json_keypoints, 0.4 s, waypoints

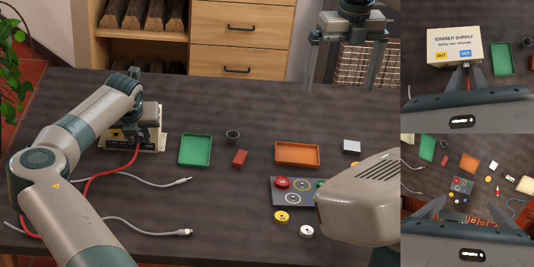R 700 -173 313, 0 0 -100, 0 -100 0, 128. L 881 242 59, 48 -17 -86, -17 -98 10, 31. Camera -367 334 1015, 79 -16 -60, -16 -99 5
{"right": {"points": [699.8, -172.6, 433.4, 699.8, -98.9, 313.2, 699.6, -246.9, 313.5]}, "left": {"points": [823.9, 263.2, 162.3, 876.7, 217.2, 61.5, 885.5, 267.3, 56.2]}}

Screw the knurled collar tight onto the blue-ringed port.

{"right": {"points": [699.8, -173.4, 433.1, 699.8, -99.5, 313.0, 699.6, -247.5, 313.2]}, "left": {"points": [836.2, 325.1, 133.8, 879.8, 225.7, 76.4, 886.8, 262.2, 41.3]}}
